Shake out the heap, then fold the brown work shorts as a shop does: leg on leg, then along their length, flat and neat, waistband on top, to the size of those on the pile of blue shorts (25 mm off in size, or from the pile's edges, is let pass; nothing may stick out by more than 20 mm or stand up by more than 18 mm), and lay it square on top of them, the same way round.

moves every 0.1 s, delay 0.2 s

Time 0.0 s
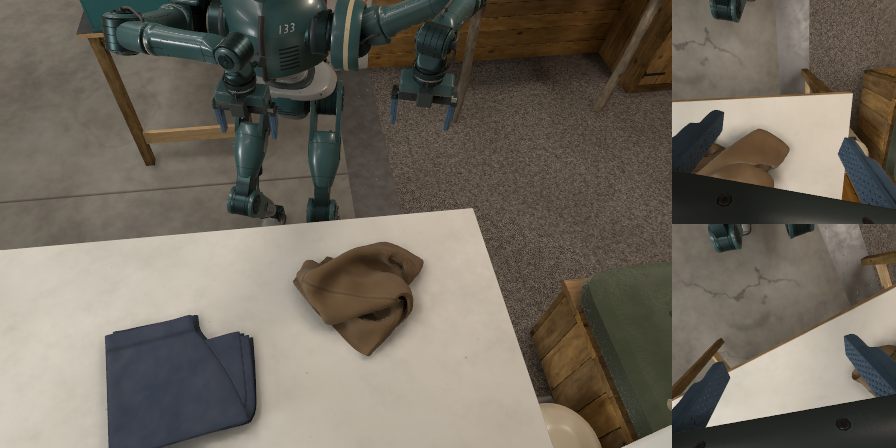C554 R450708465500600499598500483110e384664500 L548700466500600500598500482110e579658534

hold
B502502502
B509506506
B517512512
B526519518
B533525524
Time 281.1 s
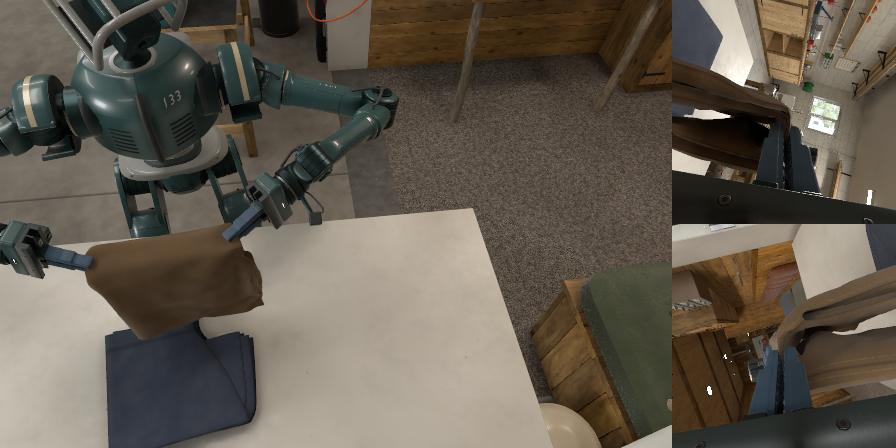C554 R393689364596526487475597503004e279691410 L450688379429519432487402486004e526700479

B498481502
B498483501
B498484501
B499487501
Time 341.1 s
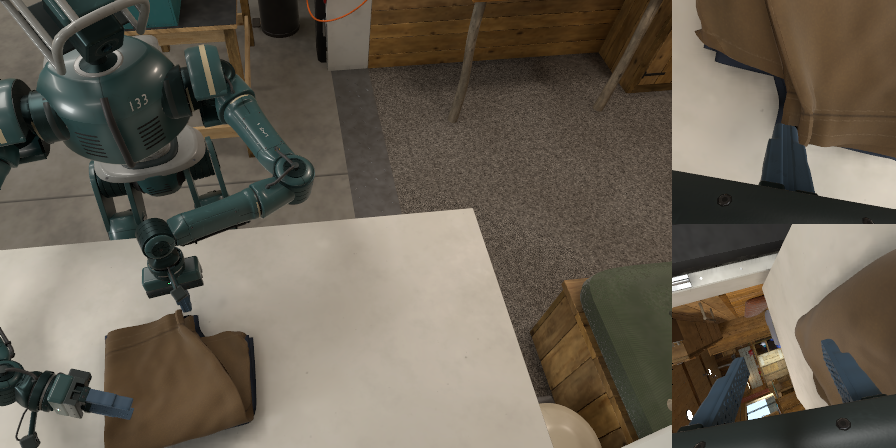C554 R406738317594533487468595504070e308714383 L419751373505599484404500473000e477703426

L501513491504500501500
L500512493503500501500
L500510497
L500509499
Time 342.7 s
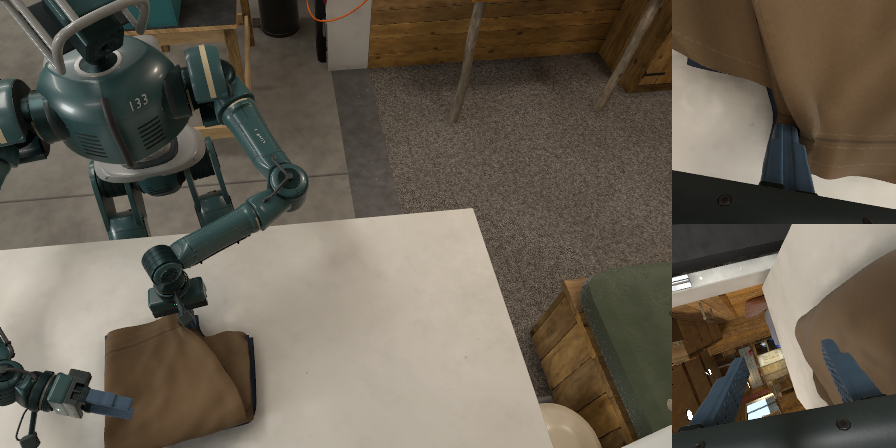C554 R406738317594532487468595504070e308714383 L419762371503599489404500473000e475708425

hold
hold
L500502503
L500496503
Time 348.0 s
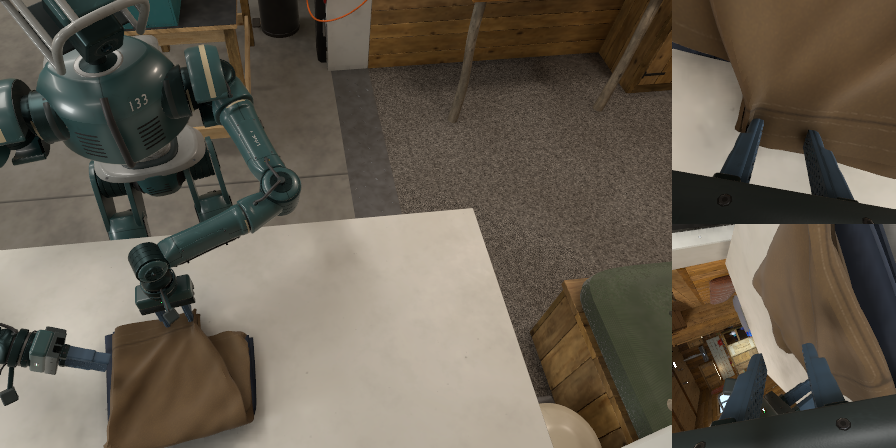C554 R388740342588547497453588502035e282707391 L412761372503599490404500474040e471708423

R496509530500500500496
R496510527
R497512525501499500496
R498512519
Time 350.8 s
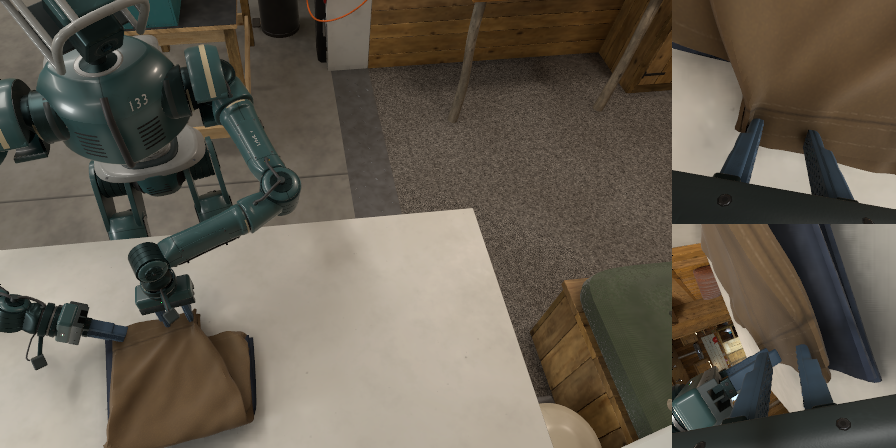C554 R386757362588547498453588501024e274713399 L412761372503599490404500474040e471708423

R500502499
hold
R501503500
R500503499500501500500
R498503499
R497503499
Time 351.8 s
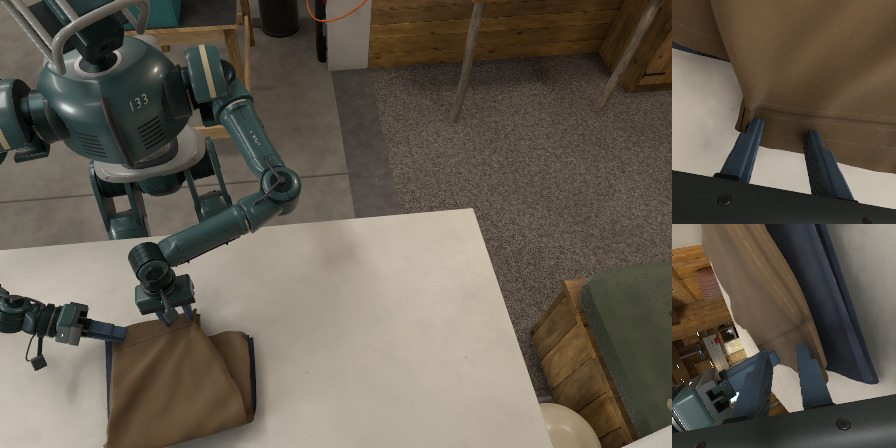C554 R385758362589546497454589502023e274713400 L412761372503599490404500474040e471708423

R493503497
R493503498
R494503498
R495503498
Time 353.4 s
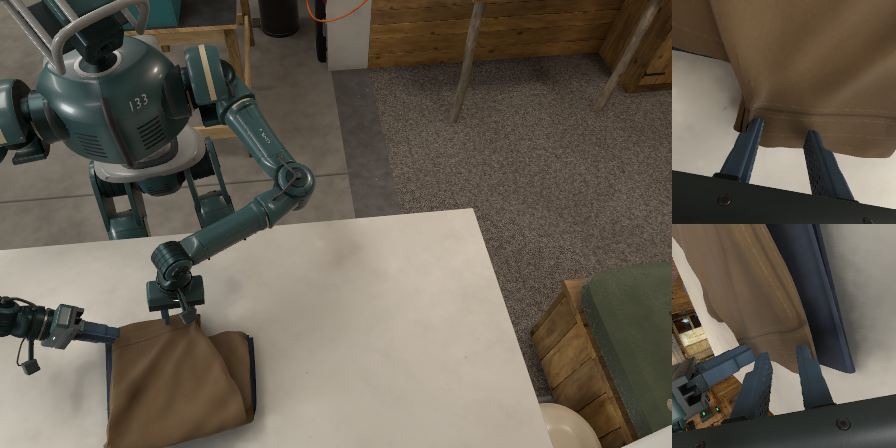C554 R381756361577564508437577491024e276707396 L413759372480597489406478475040e478711429

R502500502499492510500 L500497500500501511500
R501501501498493511500 L501497500500501511500
R502501501498495512500 L501498500499500512500
R503502501497498513500 L501498500497500512500
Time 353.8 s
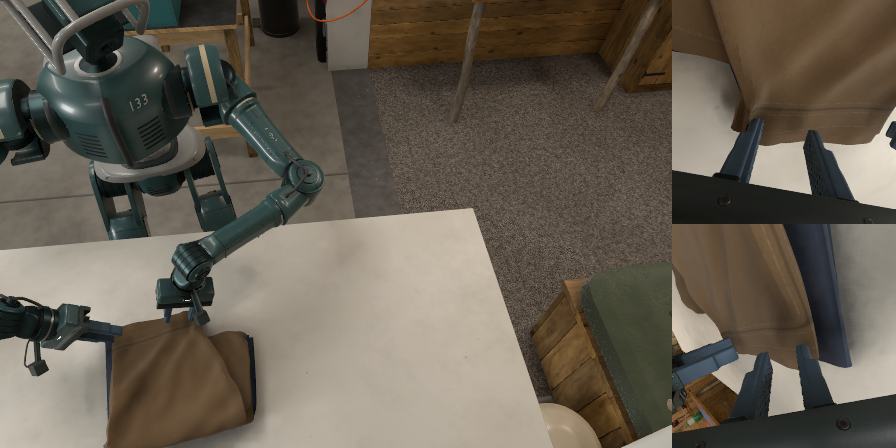C554 R382756361564575516427566482024e282704391 L413757372463592489411462476040e482714434

R503503501496500514500 L501499500497500511500
R503503502496500514500 L501499501497500510500
R503503502496500514500e520485490 L502498501497500511500
R504503502496500514500 L502498501497500511500
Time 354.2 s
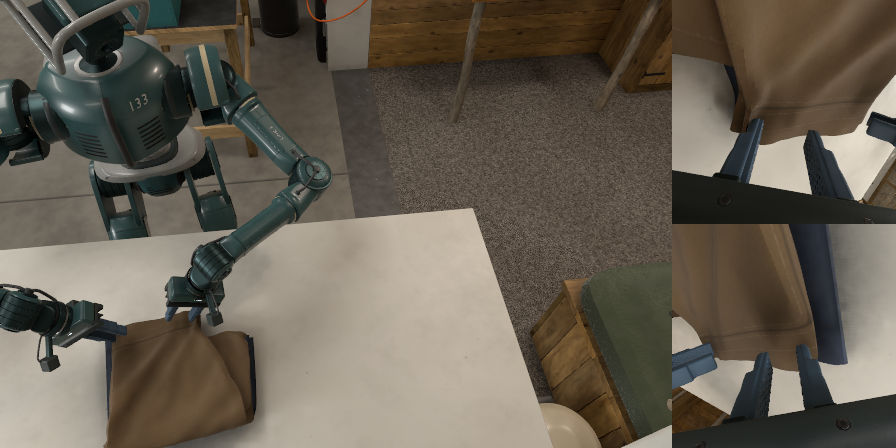C554 R383757361547587513416549477024e289699386 L414756372448584485419446477040e486718440

R504502501496500514500 L502498500497500511500
R503503501496500514500 L502498500497500511500
R502503501496500514500 L501498500497500511500
R502503502495500514500 L501498500497500511500
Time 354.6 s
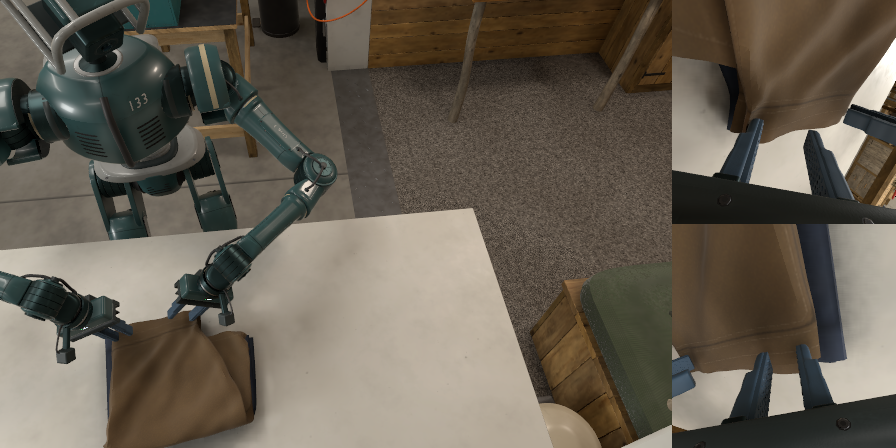C554 R385758362528596508408529475024e298693382 L415755373435573482429432480040e489722446

R501505501494500511500 L501498500497500510500
R501507501492500508500 L502499501498500509500
R501509501491500507500 L502500500498500509500
R501510500492501507500 L502500500498500508500
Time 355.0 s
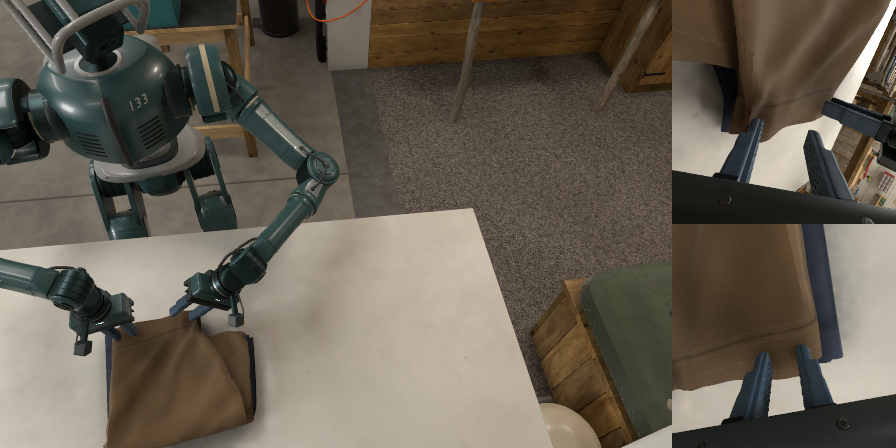C554 R385760363509600500404509473024e308689379 L415754373424561479441421484040e490726451

R500507500495500504500 L501500500498500505500
R500503500498500501500
hold
hold
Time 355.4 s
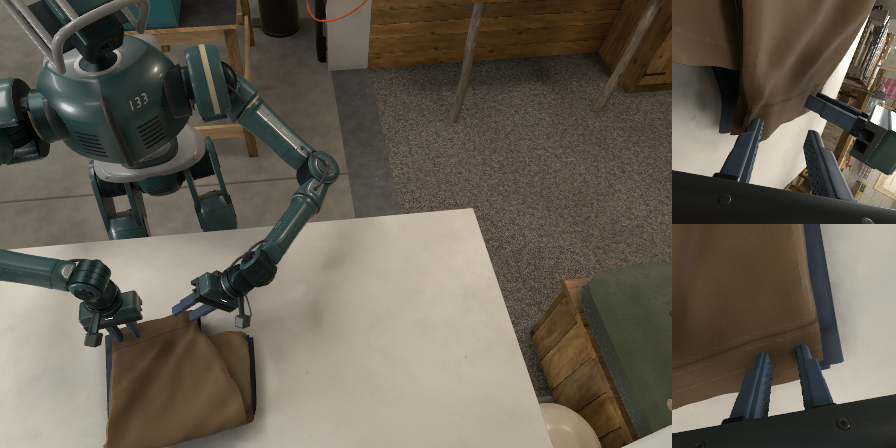C554 R386762363502599489404499473024e313688378 L416754373418553477449415486040e490729454

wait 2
R501505501501500499500
R501507502502499499500
R499506501
R497506500
R494506500
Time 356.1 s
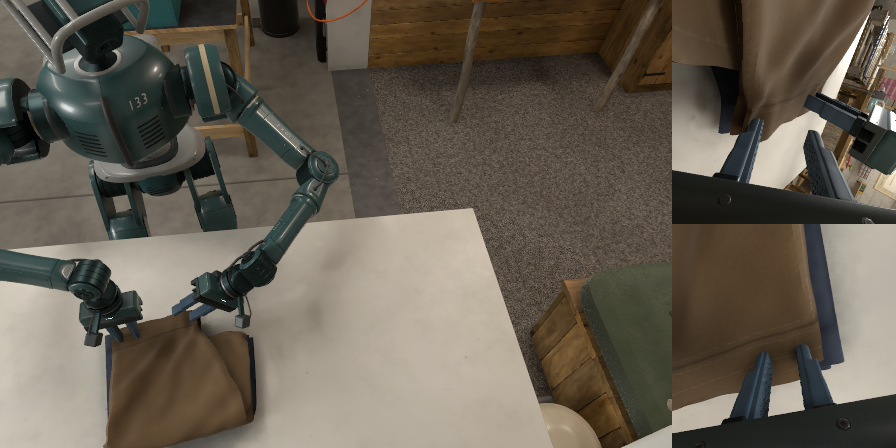C554 R386762363502599490404499473024e313688378 L416754373419553477449415486040e490729454

R492506499
R491506498
R491506498
hold
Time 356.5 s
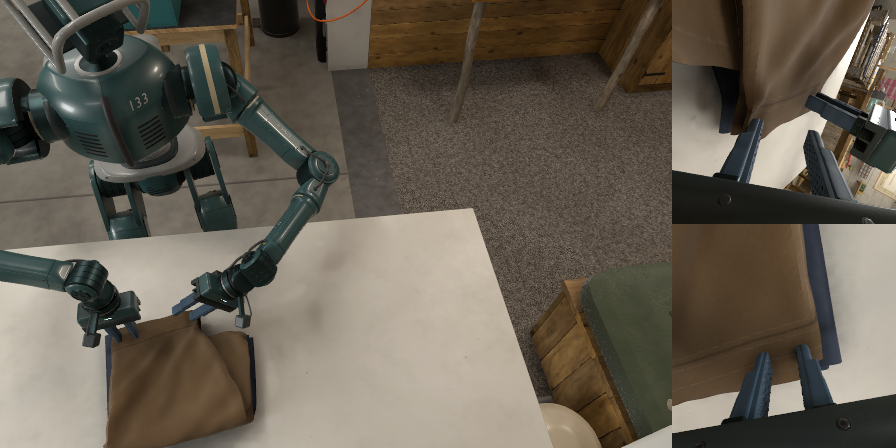C554 R385762363503599490404500473024e311688379 L416754373418553477449415486040e490729454

hold
R495506499
hold
hold
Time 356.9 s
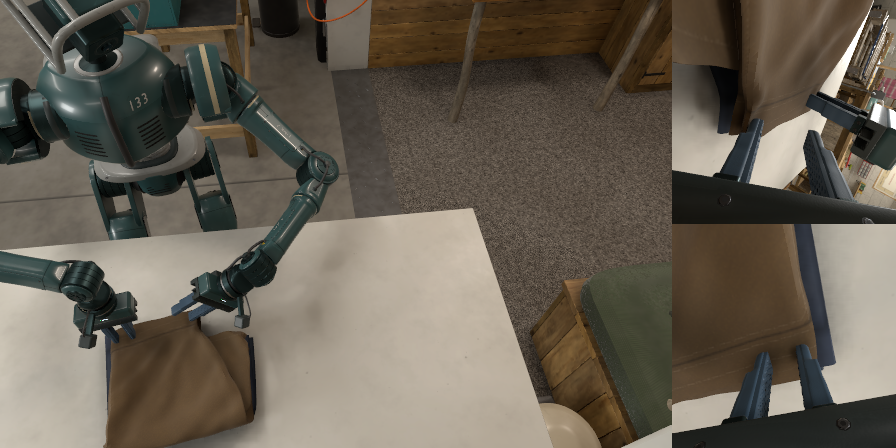C554 R384762362504599490404501473024e310688379 L416754373418553477449415486040e490729454

R495507499 L501499499
R494507499500501501500 L501497499
R493507499 L501495499501500500500
R493507498501501502500 L501495499
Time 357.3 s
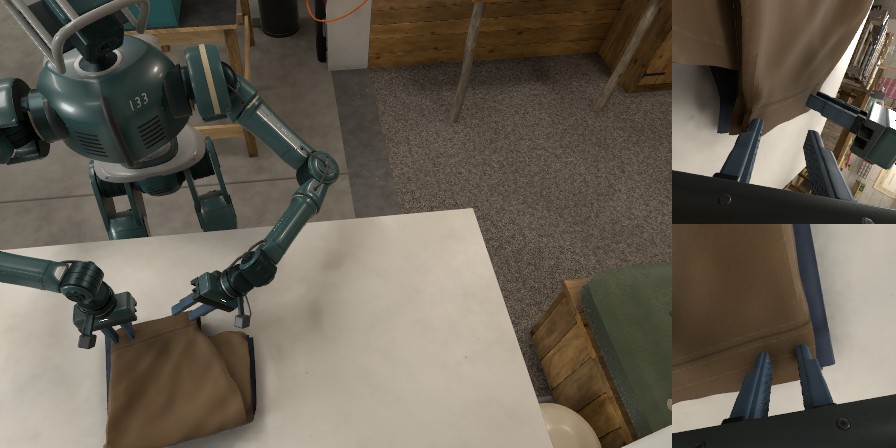C554 R383762362504599490404501473024e310688379 L416754373418553477449415486040e490729454

R492507498 L500497499
R492507498
R491507498 L499499499
R491507498
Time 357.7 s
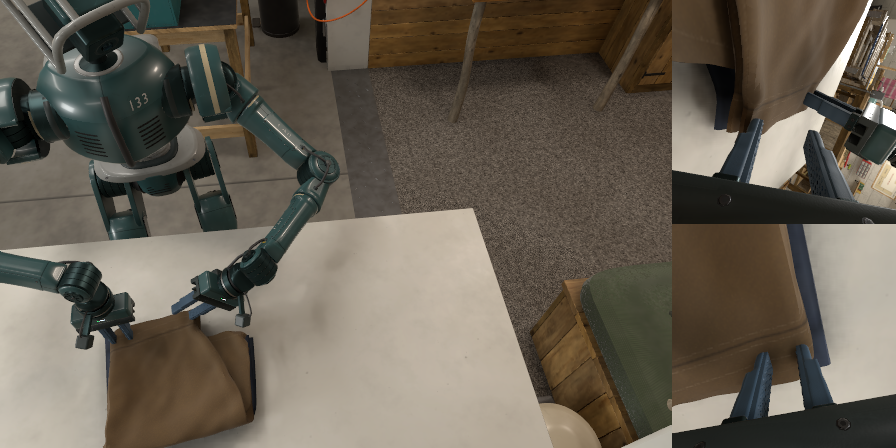C554 R382762362503599490404501473024e309688379 L417752373418553477449415485040e490728454

hold
R495507499500500501497
R496507499500500502509
hold
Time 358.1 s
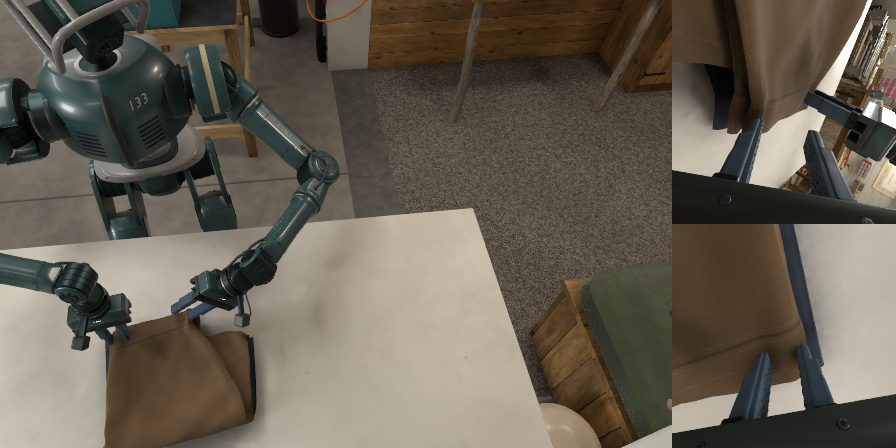C554 R381762362503599490404501473025e307688379 L416751373418553477449415485040e490728454

hold
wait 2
R498508500501500501500 L500495497499500503500
R499508501 L498491494498500507500
L489494491498500505500
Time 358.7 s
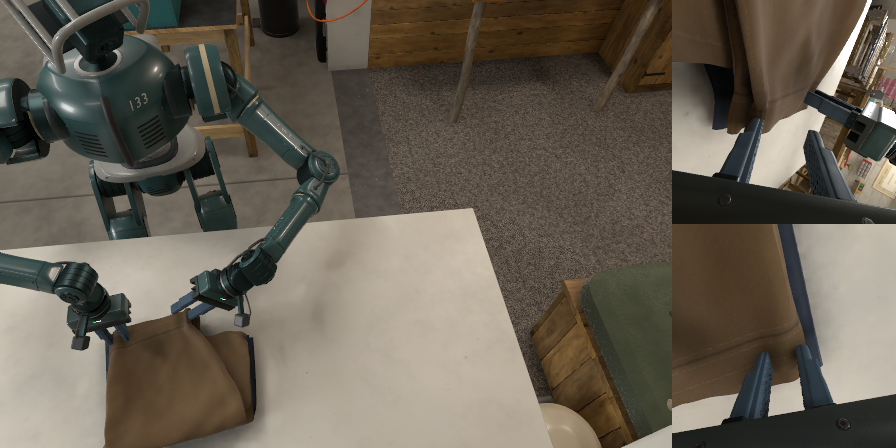C554 R380762361503599490404500473024e307688379 L416751373418553477449415485040e490728454

L482501490
L487509493
L498514498
L504512501
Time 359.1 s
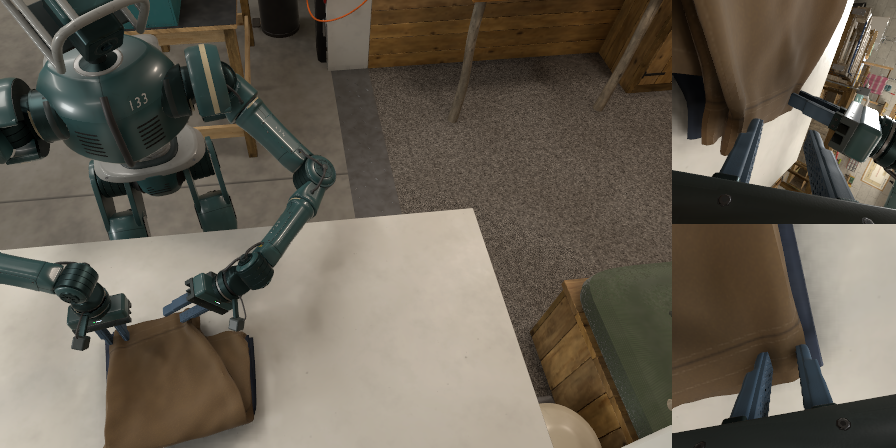C554 R381762361503599490404500473024e307688379 L412749369415547476454412488040e487730451

L507507501
L509505501
L508504501
L507504501
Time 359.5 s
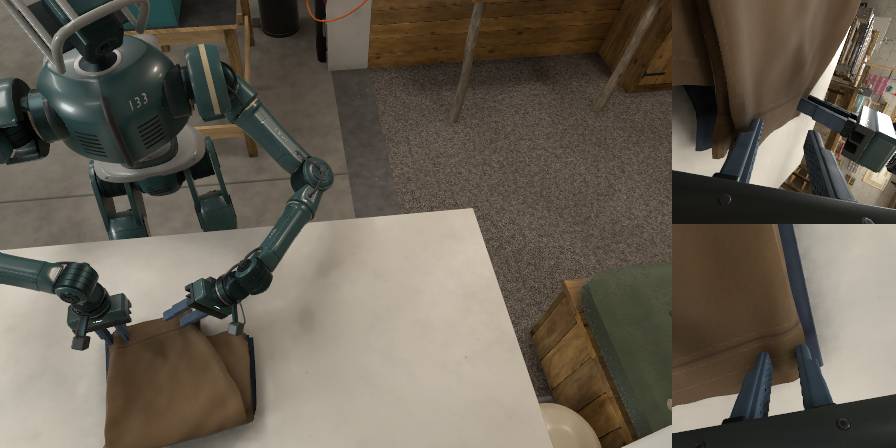C554 R381762361503599490404500473024e307688379 L412754369415547476454412488040e486732452

L507506501
L507507501
L507507501
L507508501
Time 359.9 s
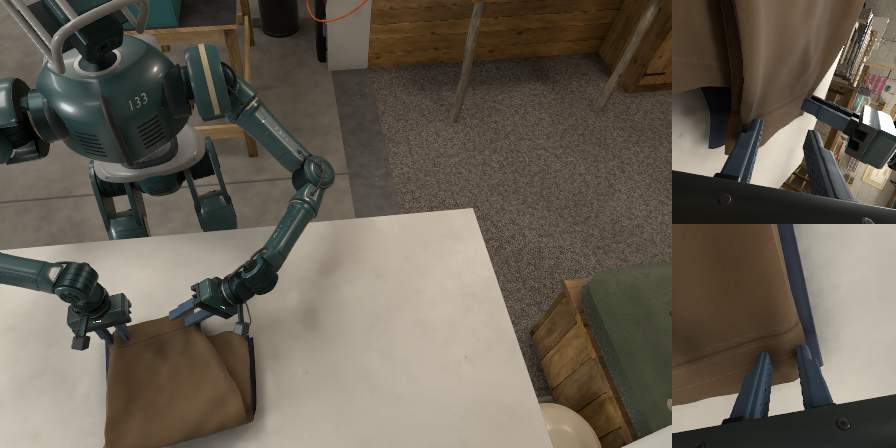C554 R381762361503599490404500473024e307688379 L415754370415546476455411488039e487732453

L506509501
hold
L505509501
hold
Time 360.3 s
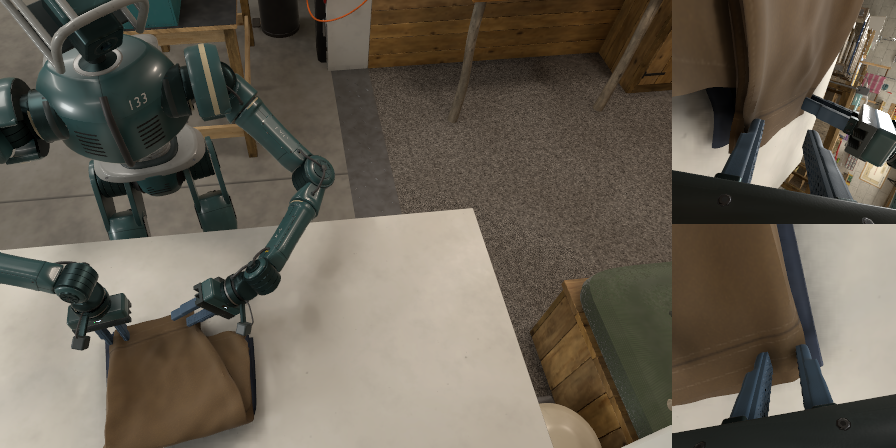C554 R381762362503599490404500473024e307688379 L416755370414545476456411489038e487732454

hold
L505510501
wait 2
R500493501 L506496501503500496500
R501479501501499501503e499486501 L508483501504499496505
R505476499503500495500 L507479500502498498500
R507480499505502489504 L505483498500496500506
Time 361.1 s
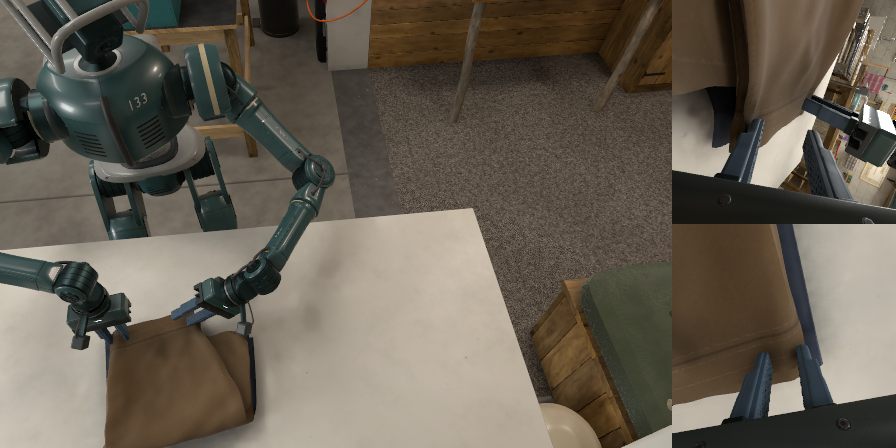C554 R380761362502600490404500474024e307688379 L416754370415546476455411488040e488731454

R507484495506503486500 L506488494499495502500
R509487493506503486504 L508491492499495503504
R510488490506503486500 L511493490499495503500
R510489486506502486503 L512493488499495502504
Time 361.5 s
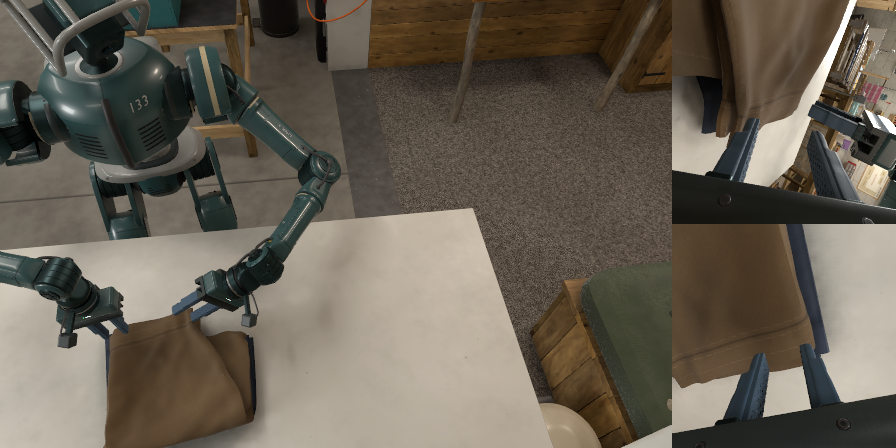C554 R383752361516599496404514476031e302686381 L419746369416547472456412484047e491729454

R511491483506502487500 L513495486499496502500
R512493480505503487504 L515496483498495502503
R513495478505503486500 L516497481498495503500
R511496478505502487500 L516498482499496503500
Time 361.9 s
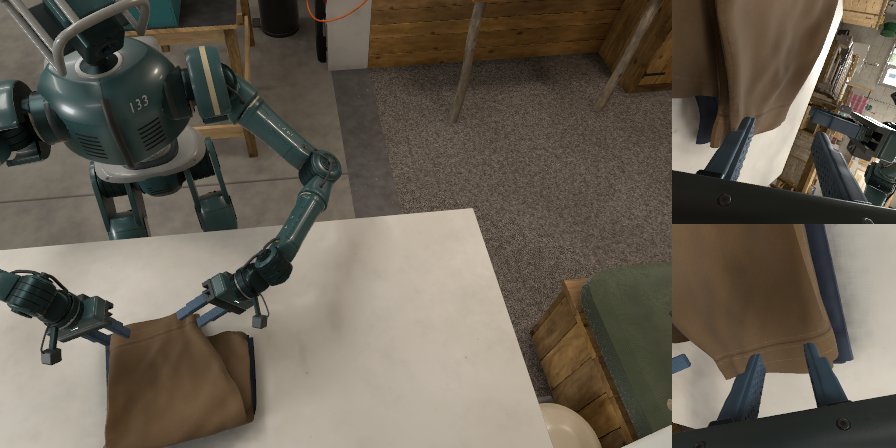C554 R388747354538592505409538483042e299691381 L425743363417543465461410483058e491728454

R507498486503501492500 L510499489500497501500
hold
hold
R499500500
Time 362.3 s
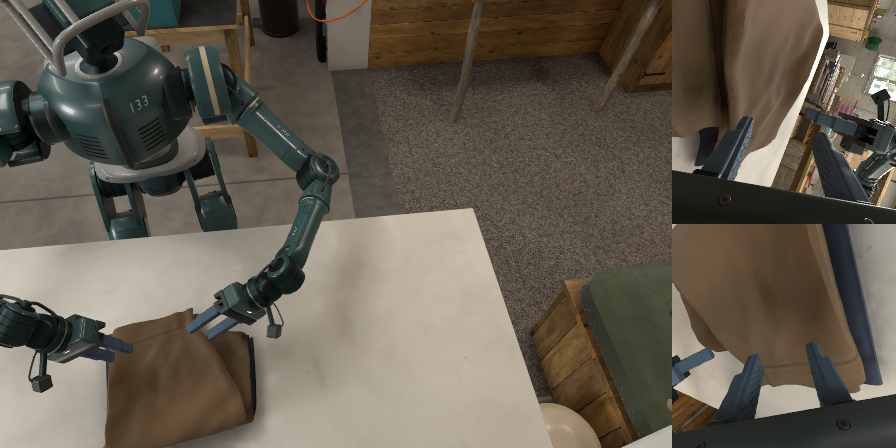C554 R392746346551585509415552488042e300694381 L431742357418540460465408482058e490728452

hold
hold
R501498494500503493504 L505499487499497501503
R501496488500506487509 L510498474499495501504
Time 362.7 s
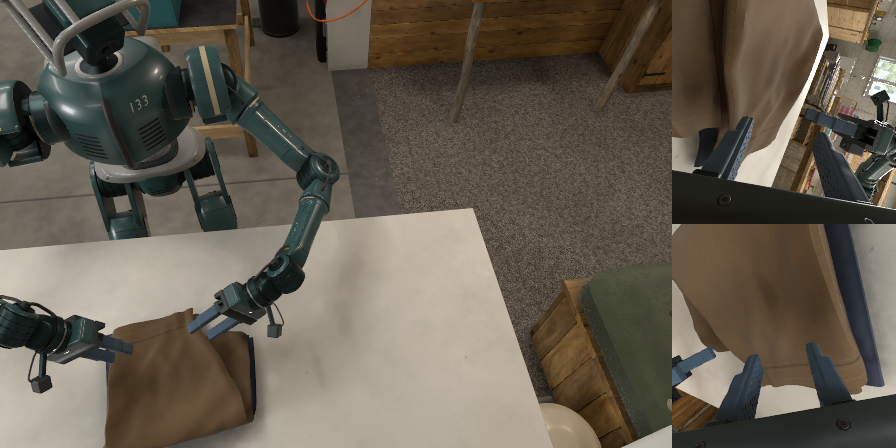C554 R392745346551585508416552488042e300695381 L431742357418540459464408481058e490728452

R500495486500506485500 L511497470499494501500
R501494486500506485505 L511497470499493501506
R501494486500506485500 L511497471499493501500
R501494485500506485505 L511497471498493501508
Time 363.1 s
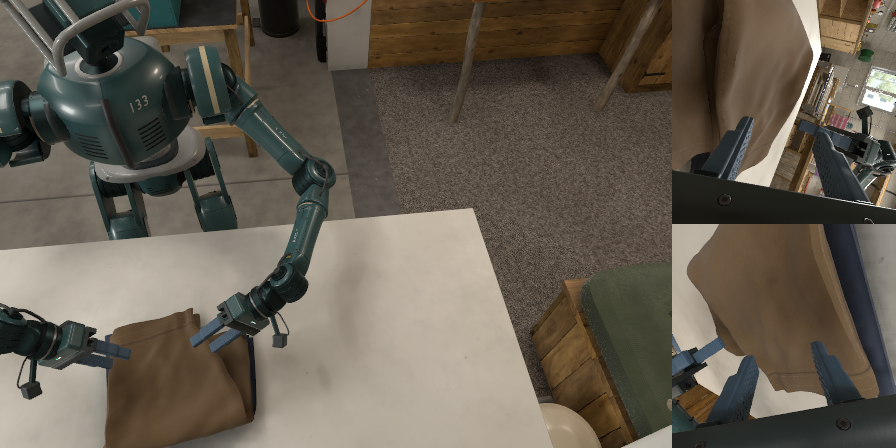C554 R392744342567574504426567493055e294700384 L435741347420538453468408480058e486727446

R500494485500506485500 L511498471498493501500
R500494486500506485504 L512497471499493501500
R500494486500506485500 L512497471499493501500
R499494485500506485505 L512497471499493501504
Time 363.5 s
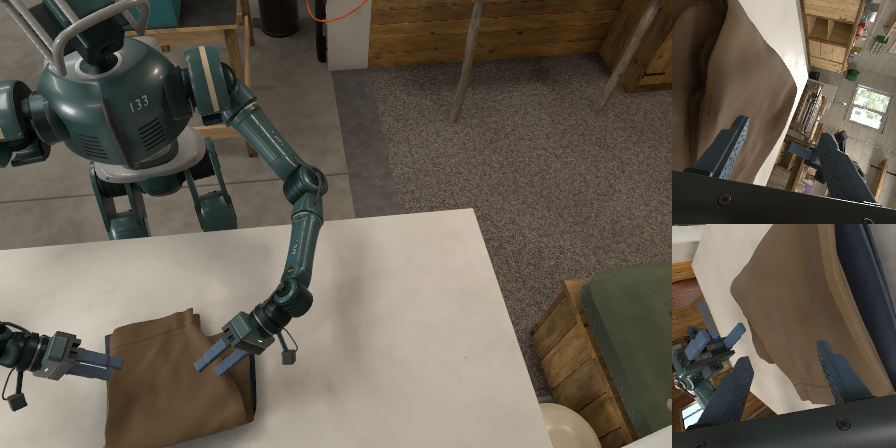C554 R392741336580560498440580499061e291705386 L439740335424536445471407479066e482726440

R499494485500506485500 L512497470499493501500
R499494487500506486500 L511497472499493501500
R499496492500504491500 L506498484499496501500
hold
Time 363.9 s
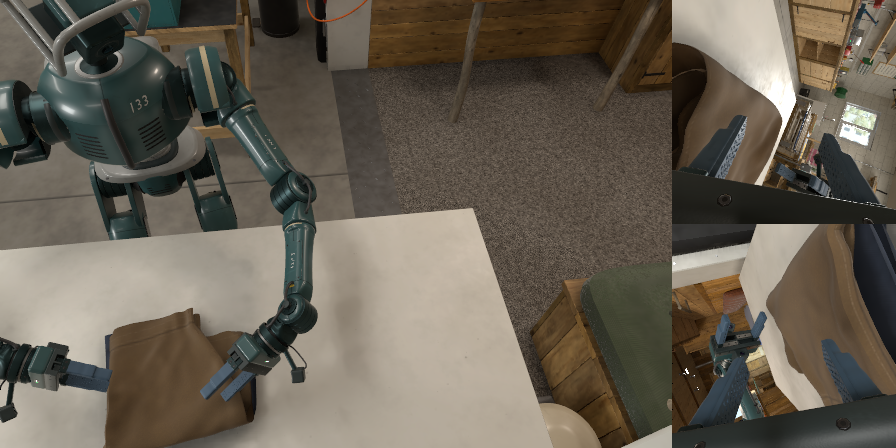C554 R392739330591540490460592503070e289713389 L444739322430533437475406478070e475721431

L501500500
hold
R501502500 L500502500
R501510500 L501509499500499500500
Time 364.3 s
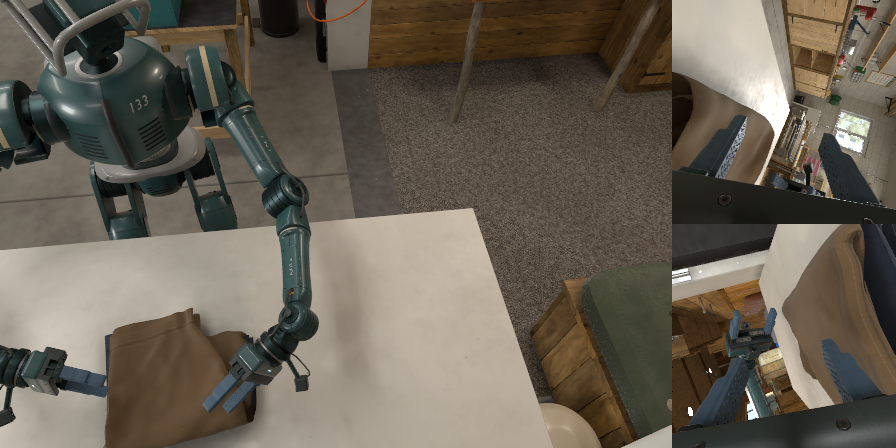C554 R391738328594532486468595504070e289716390 L446738318432532435477405478070e472720428

R501518500 L502516498
R501520500500499500500 L501518497
R500518500 L500516498500499500500
R500516500 L500515499
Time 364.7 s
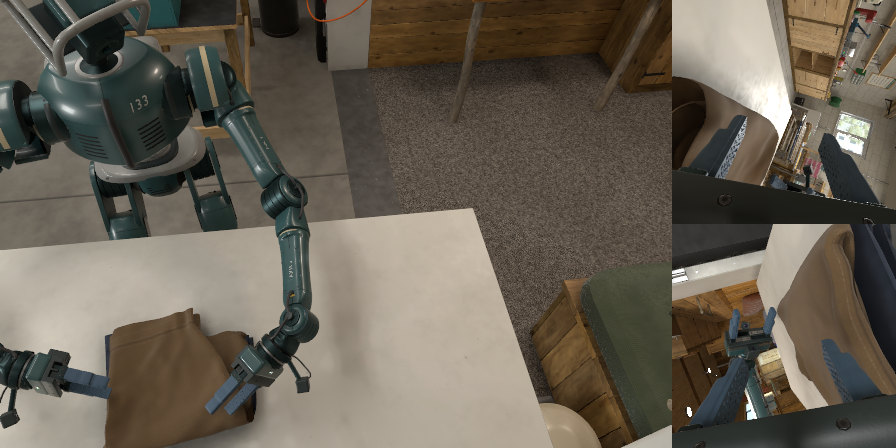C554 R392742328594533487468595504070e290718390 L447742318432532434477405477070e471720428

R500514500 L501514500
R500512500 L500512500
R500511500 L500510500
R500509500 L500508500
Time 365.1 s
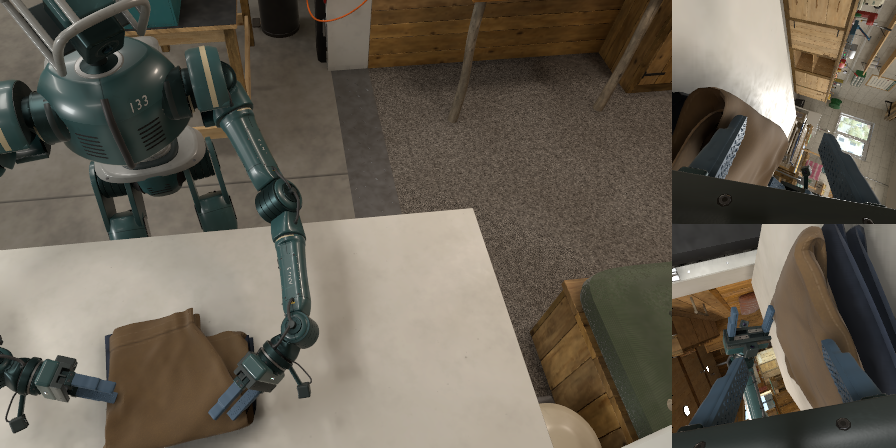C554 R392749328594533488468595504070e292722391 L447749317433532433477405477070e468722427

R500510499 L500508500
hold
hold
hold
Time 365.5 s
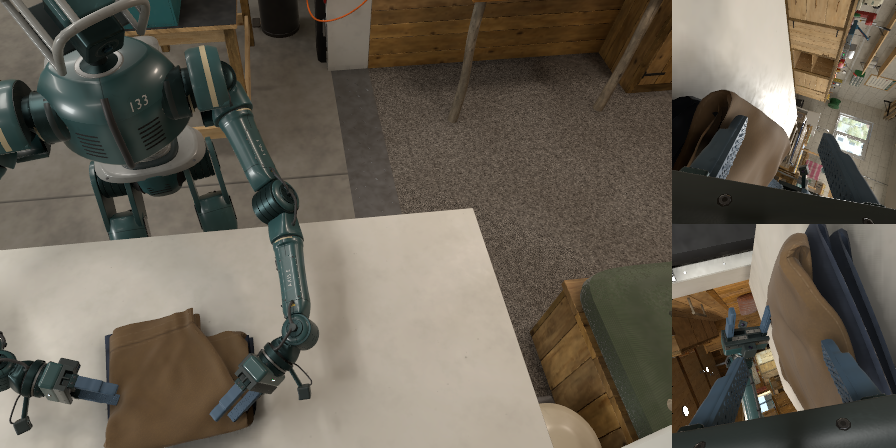C554 R392752328594532488468595504070e293724392 L447751317433531433478405478069e467722426

L500507500
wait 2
R500492499 L499499500501501498500
R500482499e495486497 L499491500502501498500
R500479498 L498487500
R500481497500501500500 L497485500
